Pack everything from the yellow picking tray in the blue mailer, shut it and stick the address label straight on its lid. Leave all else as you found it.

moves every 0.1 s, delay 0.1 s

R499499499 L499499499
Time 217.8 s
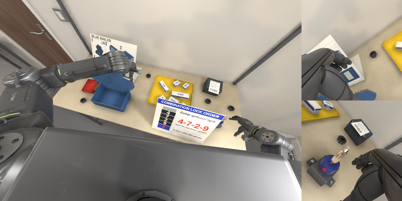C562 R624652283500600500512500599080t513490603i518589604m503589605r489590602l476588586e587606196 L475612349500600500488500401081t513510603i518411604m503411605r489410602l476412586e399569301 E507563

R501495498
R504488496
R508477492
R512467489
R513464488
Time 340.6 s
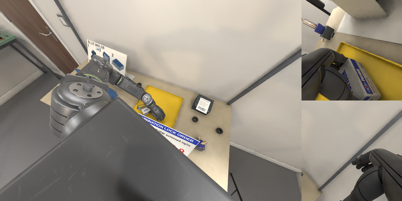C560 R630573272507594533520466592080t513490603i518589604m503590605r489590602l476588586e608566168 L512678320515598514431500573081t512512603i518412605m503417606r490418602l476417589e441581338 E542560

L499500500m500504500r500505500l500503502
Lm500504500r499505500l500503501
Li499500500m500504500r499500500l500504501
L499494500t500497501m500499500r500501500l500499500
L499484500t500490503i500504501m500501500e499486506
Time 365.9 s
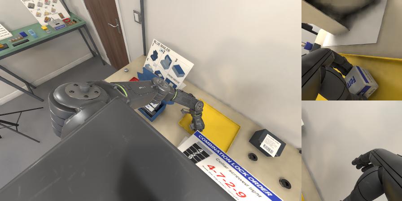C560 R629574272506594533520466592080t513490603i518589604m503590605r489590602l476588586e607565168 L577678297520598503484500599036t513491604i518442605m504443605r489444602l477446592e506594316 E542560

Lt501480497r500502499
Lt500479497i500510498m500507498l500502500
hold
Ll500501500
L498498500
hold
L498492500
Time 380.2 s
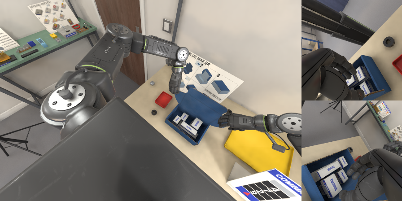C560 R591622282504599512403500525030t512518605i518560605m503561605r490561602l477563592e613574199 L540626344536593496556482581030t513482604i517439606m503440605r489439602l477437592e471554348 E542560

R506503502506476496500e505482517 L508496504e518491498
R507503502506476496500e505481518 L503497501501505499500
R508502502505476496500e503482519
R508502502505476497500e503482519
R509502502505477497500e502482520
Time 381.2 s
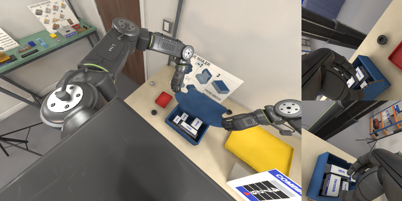C560 R599624285498596529409511460030t512518605i518560605m503561605r490561602l477563592e616558214 L541625345537593495561480577030t513482604i517439606m503440605r489439602l477437592e475552347 E542560

R513501503506477496500e497482521
R513501503506477497500e496482521
R512501502505479497500e496484520
R509500502504483497500e496487517
R505500500502489498500e497492512
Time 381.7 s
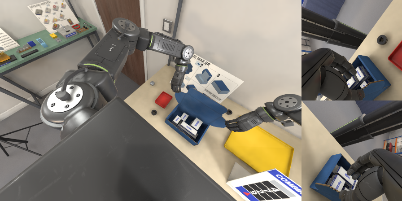C560 R604625286492593535426518435030t512518605i518560605m503561605r490561602l477563592e615551221 L541625345537593495561480577030t513482604i517439606m503440605r489439602l477437592e475552347 E542560

R502499500
hold
hold
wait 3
R499501499
R499502498
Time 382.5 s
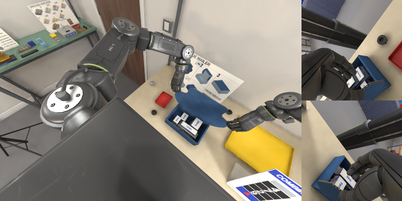C560 R605625287491593535430519431030t512518605i518560605m503561605r490561602l477563592e614549222 L541625345537593495561480577030t513482604i517439606m503440605r489439602l477437592e475551347 E542560

hold
hold
hold
R499504500 L501504498
R498509502 L502509498e511501498
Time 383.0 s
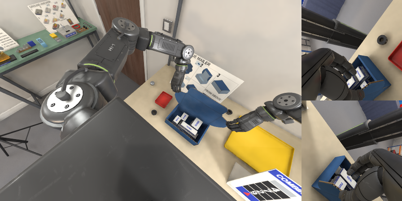C560 R605626287491593535430519432030t512518605i518560605m503561605r490561602l477563592e614550222 L541625345537593495561480577030t513482604i517439606m503440605r489439602l477437592e475552347 E542560

R497515505 L505515498e516501497
R497519506 L506519498e517504496
R497521507 L507521498
R497520507 L507520498
R497517506 L506517498
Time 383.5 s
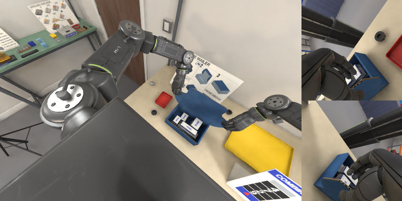C560 R604634290491593535430519431030t512518605i518560605m503561605r490561602l477563592e612555227 L544633344536593495561480577030t513482604i517439606m503440605r489439602l477437592e480554346 E542560

R497513504 L504513498
hold
hold
hold
R499500499
hold
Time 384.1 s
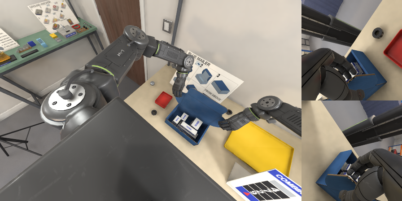C560 R604638291491593535430519432030t512518605i518560605m503561605r490561602l477563592e611557229 L545637344537593495561480577030t513482604i517439606m503440605r489439602l477437592e482557345 E542560

hold
Rt500505500i500495500m500495500r500495500l500496500 Lt500495500i500506500m500504500r500505500l500504500
hold
Rt500505500i500494500m500495500r500495500l500496500 Lt500495500i500506500m500504501r500505500l500504500
Rt500505500i500494500m500495500r500495500l500495500 Lt500496500i500506500m500504500r500505500l500506500
Rt500504500i500494500m500495500r500495500l500495500 Lt500496500i500506500m500505500r500505500
Rt500505500i500494500m500495500r500495500l500494500 Lt500496500i500507500m500505500r500505500l501506500
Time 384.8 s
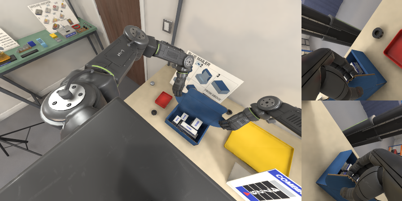C560 R604638291491593535430519431016t513525605i518552606m503554605r490554602l477557592e611558229 L545637344537593495561480577016t513475605i517448606m503445605r489446602l476444592e482557345 E542560

Rt500505500i500494500m500495500r500494500l500494500 Lt500496500i500507500m500505500r500505500l501507500
Rt500505500i500494500m500495500r500494500l500494500 Lt500496500i500507500m500505500r500505500l500506500
Rt500505500i500494500m500495500r500494500l500494500 Lt500495500i500506499m500505500r500505500l500506499
Rt500505500m500494500r500494500l500494500 Lt500495500i500503499m500505500r500505500l500505499
Rt500503499i500497499m500499499r500493500l501493500 L500500499m500505500r500505500
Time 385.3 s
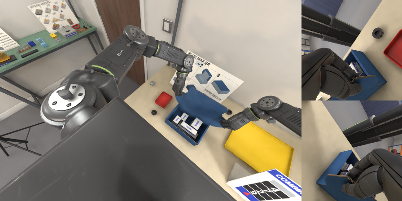C560 R604638291491593535430520432002t513531605i518545606m503546606r490546603l476547592e611558229 L545637344537593495561480577003t513470605i518456606m503453605r489453602l477453592e482557345 E542560

Rt501508497i499495498m500499499 Lt500496499i500504499m500500499r500507500l500505500
Rt501514494i499492496m500499498r500497499 Lt500491497i499507498m500501499
Rt502516493i499492496m500498498r501497498 Lt501485494i499510496m500502498r501502499
Rt501516494i500491497m500497499r501497498l500499500 Lt501484494i499510496r501504498
Lt501483494i499511496m500503499l500501500
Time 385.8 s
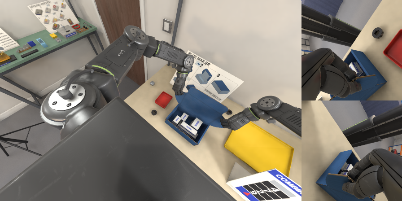C560 R604638291491593535430519431000t513532604i517544605m503544604r489542603l477541592e611558229 L545637344537593495561480577000t513468605i517457606m503456604r489458603l477459592e483557345 E542560

Rr500498499 Lt501484494r500503499
Ri498490496m500498499
R498499498500503501500 L499499498499497501500
R497499497498507503500 L498499496497493502500
R495499496496512505500 L497499494495488503500
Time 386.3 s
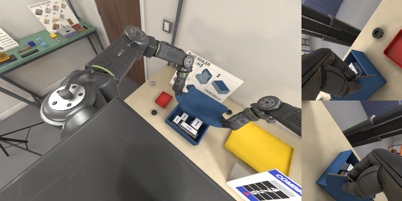C560 R604638291491593535429519433000t513532604i517543606m503543604r489542603l477541592e612558228 L545637344536593495560481578000t513468605i517457606m503457604r489458603l476460592e482557345 E542560

R493499495495517507500 L496499492492483504500
R491499494494520508500 L496499491491480505500
R490499494494521509500e502505493 L496500490490479505500i500509496r501504498e495505500
R490499494495522509500e503503491 L496500489491478504500
R490500494497522506500 L496500489494477502500
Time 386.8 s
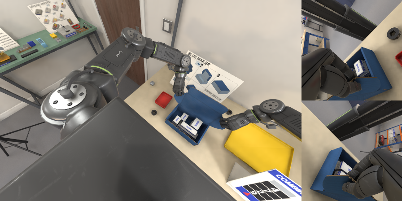C560 R600638289490595530411504455000t513532604i517543606m503543604r489542603l477541592e613560225 L543637340531595493536495593000t513469605i517459605m503457604r489458603l476459592e478559346 E542560

R489500494499523503500 L496500488496476501500
R487500493501524501500 L496501487499476499500i500507498m500501500l501502499
R486501493502524500500 L496501486500475498500
R486501494503524500500t501515494i500492497r501497499l500498499 L497501486501475497500
R487501494504524499500e505494477 L497502486501475497500e477495502
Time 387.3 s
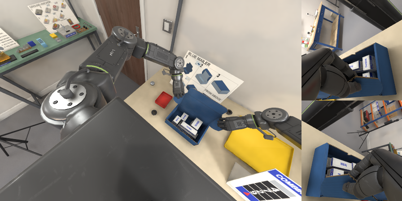C560 R596638287498595532401503485000t512532604i517543606m503543604r489542603l477541592e616559214 L542637336533594501505497600000t513469605i518458605m503457605r489457603l476458592e468558348 E542560

R486501495504524499500 L498502486501475496500e479493501
R486502495505524499500 L498502486501476495500
R486502495506524499500 L498503486502476495500
R486503495506524498500 L499504486502476494500
R486504496506524498500t502516494i499494497l502499499 L499504486502475494500
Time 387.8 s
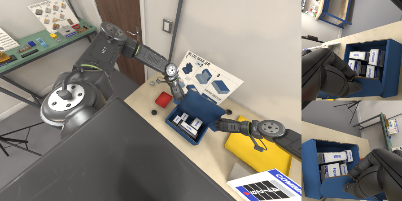C560 R591639286514592537403505524000t511531604i518542605m503543604r489542603l476541592e617555207 L542638331536592518467495594000t512469605i518459605m503457605r489457603l476457592e460554348 E542560

R486504497506521499500 L500504487502478494500
R488503497506516500500 L500503490501483495500
R489502498505511501500 L500502491500488495500
R492501498504509500500e496477523 L500502493500491495500e520480500
R493501498504508499500e497487516 L500502494501491495500e513490500
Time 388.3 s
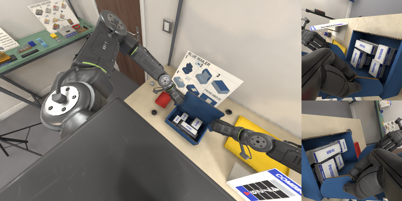C560 R587640286523589540411503545000t511531604i517542605m503543604r489542603l476541592e617546212 L542639327537589527446496584000t512469605i518459605m503457605r489457603l476457592e465545348 E542560

R494502497505510497500e499499505 L498503494503490495500e503502500
R490505495507514496500e501512496 L496505492504486494500e494514501
R487507493509517495500t503516494m500500499l502499500 L495508488505482492500e489524500
R486509493511519495500 L495509487506480489500e486533500
R485511493513518495500 L495511486507481487500e487540498
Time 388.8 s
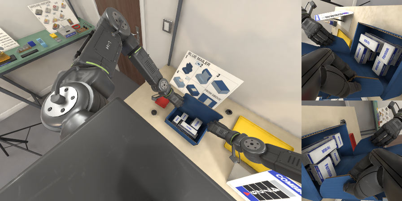C560 R583642285536583543423501563000t511531604i517542605m503544604r489542603l477542592e617549213 L541641323539583540429499571000t512469605i518458605m503457605r489457603l476457592e464550349 E542560

R485515492516513492500t504516494m501499500r501495498e498550483 L493515486510486485500t503483494m500501499r502506497l500503499e482548495
R485518490518508488500i500494498e494560473 L491518486513492483500e477557490
R486521488519504485500e489564468 L489521487516496483500e471561485
R488523487519502484500l500498499e484562467 L489523488517498482500i499506498r501504498e470561480
R490525487519500483500e480558469 L489524490518499483500e473557476
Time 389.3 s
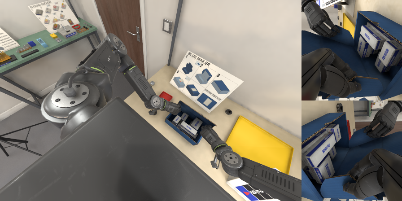C560 R579647282552566554431496572000t512532604i518543605m504544604r489542603l478542592e614572204 L539647318548566558422503562000t513469605i518459605m503457604r490457603l476458592e456572345 E542560

R491526488519499483500e477553475 L489526491518500483500
R493527489518499482500e477546485 L490527493519501483500
R494527491517499483500r501495497l501498499 L492526493518502484500
R495524493515499485500t504515495 L494523494516502486500
R496519495512499488500 L496518495512501489500
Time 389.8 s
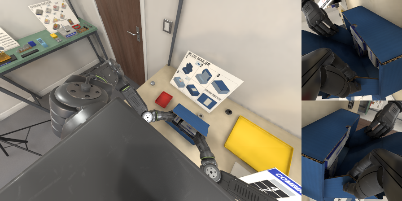C559 R576657278564536568429496570000t512531604i518542605m504544604r489543603l477543592e606590199 L535657315561536571423503564000t513469605i518459605m503457604r490457603l476457592e453589336 E542560

R498512496508499493500 L497511497507501492500
Li499505498l501504499
hold
hold
hold
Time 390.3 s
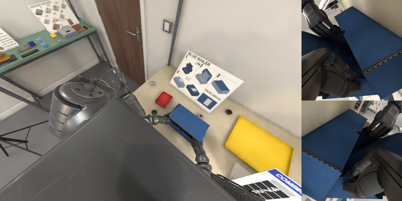C560 R575660277566524571428496569000t512531605i518542605m504544604r489543603l477543592e603594199 L534660314564524573424504565000t513469605i517459605m503457604r490457603l476457593e454593333 E542560

R499501499t505516494r501495497e498502497
Re493508483 Ll502505498
Re486513469
Rr501496498e481516461
R500500499e477517459
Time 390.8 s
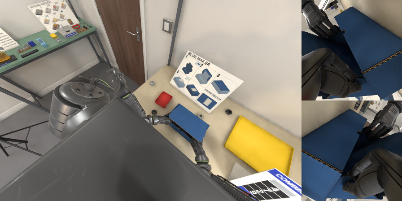C560 R575660277566525571428495569000t512532604i518542605m504544604r490543602l477542592e599597191 L534660314564524573424504565000t513469605i517459605m503457604r490457603l476458593e454593333 E542560

Re474517461
Re471517464
Re468517467
R501501498e466516470
Re463516472
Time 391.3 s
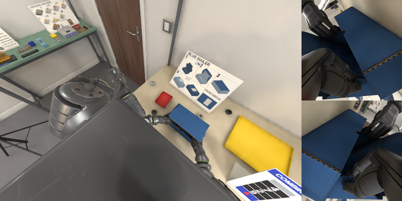C560 R574660278566525571428495569000t513532604i518543605m504544604r490543602l477542592e587604176 L534660314564524573424504565000t513469605i517459605m503457604r490457603l476458593e454593334 E542560

Re461516476
Re460515479
Re460514483
R501501498500501499500e462512487
Re465511490
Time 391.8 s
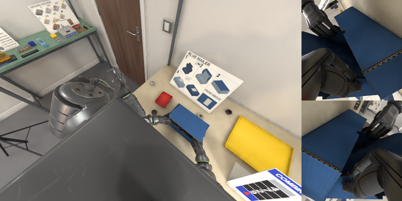C560 R575660278566524571427495569000t513532604i518542605m504544604r490543602l477543592e571611167 L535660314564524573424504565000t513469605i517459605m503457604r490457603l476458593e454593334 E542560

Re469509493
Re473508495
Re476506497
Re479505498
R500501499t503509497i499496499r500497499l501498499e482504499 Lt502489497i500502500m500501500r500503499l501503499
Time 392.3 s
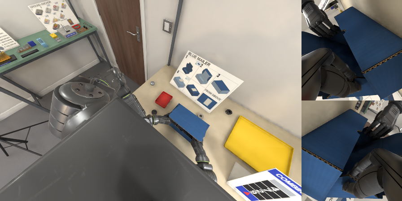C560 R575660277566524571428496569000t513532604i518542605m504544604r490543603l477543592e559614165 L535660314564524573424504565000t513469605i517459605m503457604r490457603l476458593e454593334 E542560

Rt501502500i500499500m500499500r500499500l500499500e488503500 Lt500498500i500501500m500501500r500501500l500501500
Rt500499500i500501500m500501500r500501500l500501500 Lt500501500i500499500m500499500r500499500l500499500
Rt500499500i500502500m500502500r500501500l500502500 Lt500501500m500498500r500498500l501500499
Rt501499499i501506501m500503500r500502500 Lt500502499i500498500m500497499r500498500l501499499
R500500499t501498499i500504500m500503500r500503500l500502500 Lt500502500i500497501m500497500r500497500l500498500
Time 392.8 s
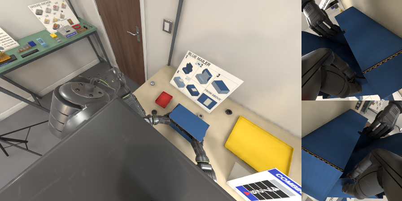C560 R575661277566524571428496569003t512529605i518543606m504546604r490545603l477545592e556615165 L535660314564524573424504565003t513472605i517457605m503455604r490455603l477456592e454593334 E542560

Rt501493500i500513500m500508501r501509499l500511500 L500499499500500500500t500506499i499490500m500492500r500491500l499489500
Rt500488500i500517500m500512501r500512499l499514500 Lt500510500i500485501m500488501r500487499l500484499
Rt500485500i500519499m500514500r500514500l500515500 Lt500514500i500483500m500485501r500484499l500485499
Rt500484500i500519499m500515500r500515500l499516500 Lt500516500i501482500m500484501r500484499l500485500
Rt500483500i500518500m500516501r500518500l500516499 Lt500517500i501482499m500485501r500482500l500485500
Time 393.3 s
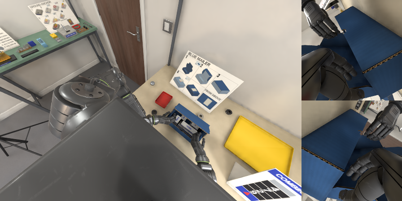C560 R575661277566524571428495569037t513513605i518564606m504562605r490562603l477564593e556614165 L535660314564524573424504565036t512486605i517437606m503437605r490437602l477437592e454593334 E542560

Rt500489500i500512500m499514500r500512500l501512498 Lt500518499i500482499m500483500r500483500l500484498
Rr500510500 Lt500516499i500486499m500483499r500484500l501486496
Rl500503499 Lt500509499i500490499l500491497
Rm500502500l500501500 Li500495500l500494497
hold
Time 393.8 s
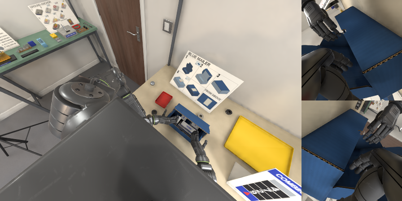C560 R575661277566524571428495569061t513502605i518576606m503576605r490577603l477577591e556614165 L535660314564524573424504565078t512506604i518415605m503416605r490415602l477417589e454593334 E542560

R497498497l500501500 L497499496
R492496490 L490497490e488502496
R486493481 L482493485499500500500e479502494
R481489473l500501500 L475489483497499500500
R481485471501501502500 L472487485493498500500
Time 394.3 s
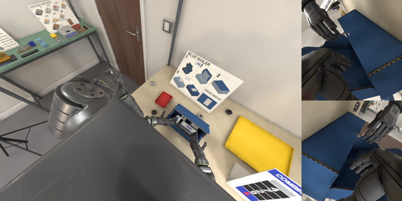C560 R570658271566524571428495569062t513502605i518576606m503577605r490577603l477578591e553612160 L528658310563526573423506564078t512506604i517415606m503416605r490415602l478418589e449593332 E542560

R487483477502503509500 L474487491487495500500
R496483485503505515500 L477488498482493500500
R503483491503506520500 L480488504478492500500
R507483495504506522500 L482488507477492500500
R509482497504506523500 L485488510477492500500
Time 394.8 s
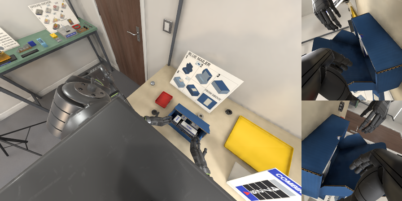C560 R569652266564536568435478573062t513502605i518576606m503577605r490577603l477577591e551607153 L520654310556545569418520554078t512506604i517415606m503416605r490415602l478418589e439587333 E542560

R510482497504506523500 L488488511477492500500
R511481497504507523500 L492489514477492500500
R511481498504507523500 L496489515477492500500
R512481498505507523500 L501490518477492500500
R512481498505506522500 L505490520477492500500
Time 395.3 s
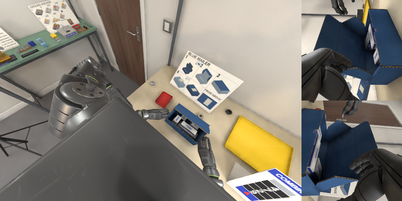C560 R574645265555553565454454576062t513502605i518576606m503577605r490577603l477577591e552605150 L517650315549567556413535534078t512506604i517415606m503416605r490415602l478418589e431578335 E542560

R511481499505506522500 L508490521477492500500
R511481499504507523500 L510490521477492500500
R510480499504507523500 L510491521477492501500e498483506
R510480499504507523500 L511492519477492500500
R509479499504506522500 L513492517477492500500
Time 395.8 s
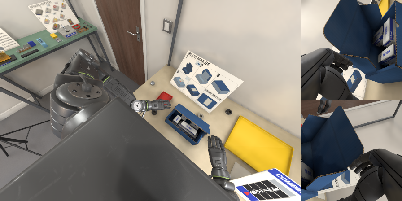C560 R578637264541565564480438576062t513502605i518576606m503577605r490577603l477577591e550604149 L521647324542583536410541510078t512506604i517415606m503416605r490415602l478418589e430571337 E542560

R511474500502502521500 L513493513477493499500
R514463502499495519500 L511494509477496496500
R516453503497489517500 L508496506477498493500
R515446506495484516500e561479501 L506498505477499491500
R512446509495482515500e570474507 L505499504478500491500
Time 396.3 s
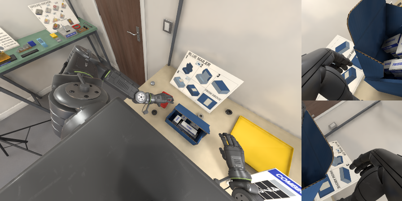C560 R583622266516575564493436576062t513502605i518576606m503577605r490577603l477577591e561600148 L525645327546588508412547490078t512506604i517415606m503416605r490415602l478418589e429570337 E542560

R509451515494482515500e572472515 L504499504478500490500
R506459520494486515500e562479523 L504499503478500490500
R502470526493495514500 L504500502477500490500
R498481532492505512500 L504500501477500489500
R494492539491513511500 L504500500477500489500
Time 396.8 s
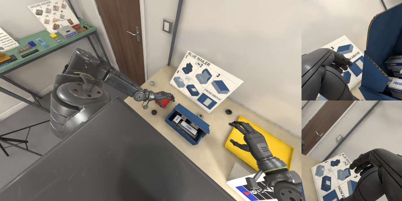C560 R584606275490582557494442582062t513502605i518576606m503577605r490577603l477577591e583597159 L528645328558579481420553473078t512506604i517415606m503416605r490415602l478418589e430572337 E542560

R492500545491518510500 L504500500477500489500
R491505549490520510500 L505500500477501490500
R490508552490521509500 L505500500477501490500e520507506
R489510553490521509500 L506500499477500490500
R489511550490520509500 L506500499478500490500
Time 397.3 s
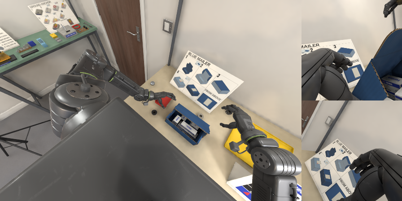C560 R582609295492588547525457587062t513502605i518576606m503577605r490577603l477577591e574617189 L530644327569559457427552455078t512506604i517415606m503416605r490415602l478418589e437575339 E542560

R490509543491517508500 L505500498481500491500
R492507533493513506500 L504500498486500493500
L503500497492500496500
R497502507
hold
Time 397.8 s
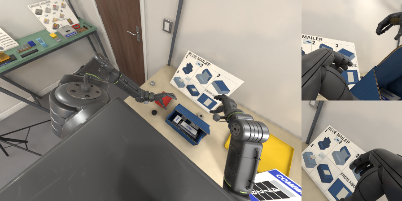C560 R579612308491591540543467584062t513502605i518576606m503577605r490577603l477577591e567620207 L532644326573543447432549446078t512506604i517415606m503416605r490415602l478418589e442579338 E542560

hold
hold
R494502497 L503504495502500498500
R487505495501500499500 L507509491505500495500
R480508492e490504489 L513515485508500493500
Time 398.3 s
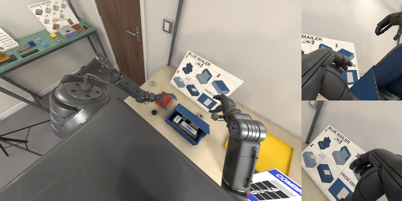C560 R576613307492591540543467584062t513502605i518576606m503577605r490577603l477577591e566621207 L534646325575542448434553447078t512506604i517415606m503416605r490415602l478418589e443581338 E542560

R475510491e493503485 L517518481510500492500
R472511490501500499500e491503484 L518516482508500494500
R471512489501500499500e486504485 L518511486504500496500
R471512489 L515507490
R471512490501500499500 L511504493
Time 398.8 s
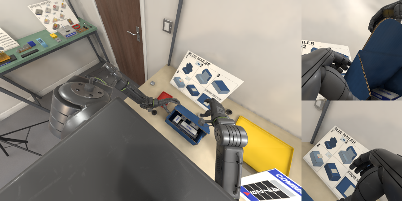C560 R564618304494591541542465584062t513502605i518576606m503577605r490577603l477577591e560623201 L541652319577540451438562452078t512506604i517415606m503416605r490415602l478418589e451590335 E542560

R474511491 L506502496
R479509493501500500500
R487506495
hold
R498500498
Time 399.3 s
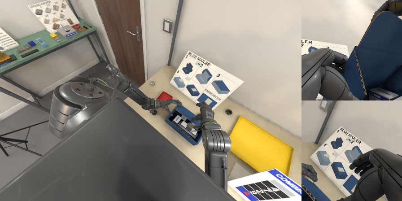C560 R558621302494590542542464583062t513502605i518576606m503577605r490577603l477577591e554624197 L542652319577540451438561452078t512506604i517415606m503416605r490415602l478418589e452591335 E542560

hold
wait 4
R501500498
hold
hold
hold
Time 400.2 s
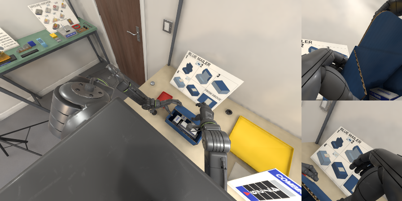C560 R558621302494590542542464583062t513502605i518576606m503577605r490577603l477577591e554624196 L542652319577540451438561452078t512506604i517415606m503416605r490415602l478418589e452591334 E542560

Lt500496501i500502500m500504501r500502500l499503502
Lt500493501i500508500m500506501r500508500l499505502
Lt500494500i500510500r500510500
Li500503500m500504500r500504500l500503501
Lt500503500i500497500m500504500r500503500
Lt500499500i501500500m500500499r499500500
Lt501485500i500508500m500503499r500501500l500501501
Lt501470498i500516500m500506499r500503500
